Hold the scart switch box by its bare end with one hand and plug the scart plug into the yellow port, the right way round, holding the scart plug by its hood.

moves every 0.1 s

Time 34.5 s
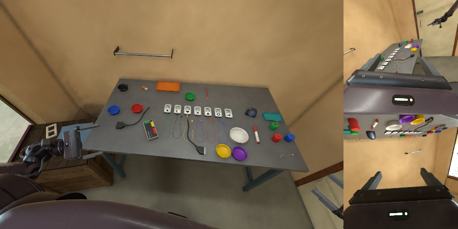C550 R648654290453507588412496453110e616591206 L423634330595507532527537411110e372563266 E515550

R499499499 L500499499
B502501502
B509503509
B518506517
B527510526
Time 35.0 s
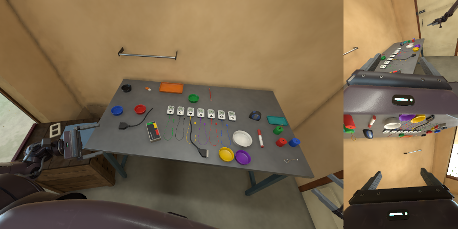C550 R648654291453507588412496454110e615591205 L423634331595507532527538411110e372563268 E515550

B535513533
B541516539
B546518544
B550520549
L498500498 B552520551
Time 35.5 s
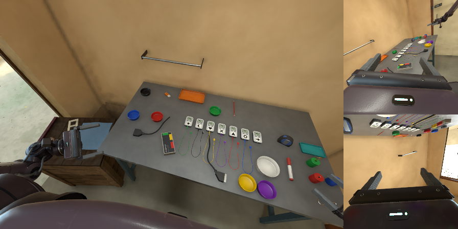C550 R648654290453507588412496453110e615591200 L423634330595507532527537411110e373563266 E515550

B552520551
R499499498 B552521551
B550520549
B546518545
B541515539
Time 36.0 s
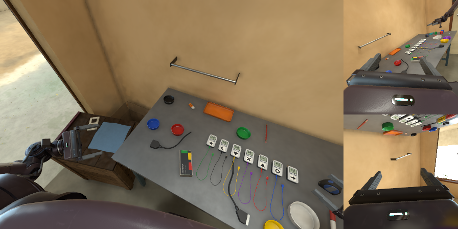C550 R648654289453507588412495453110e616590200 L423634329595507532527537411110e373563264 E515550

B535513533
B527510526
B518507518
B509503510
hold
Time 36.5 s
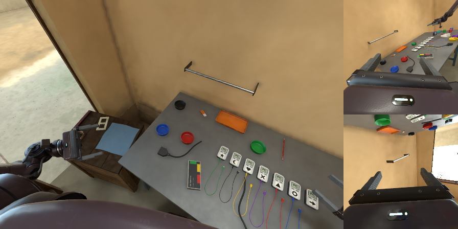C550 R649654288453507588412496453110e616590203 L423634328595507532527537411110e373563265 E515550

hold
hold
hold
hold
hold
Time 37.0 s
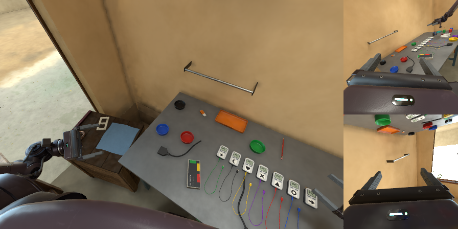C550 R649654290453507588412496454110e616591206 L423634330595507532527537411110e372563266 E515550

hold
hold
hold
hold
E491503
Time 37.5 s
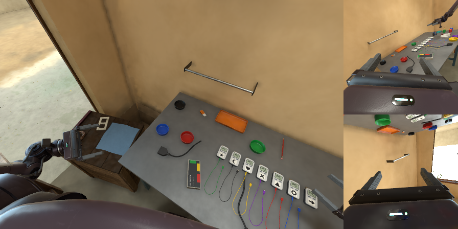C550 R648654290453507588412496453110e616591206 L423634329595507532527537411110e372563266 E514550

E468512
E438523
E415532
E410533
E428526
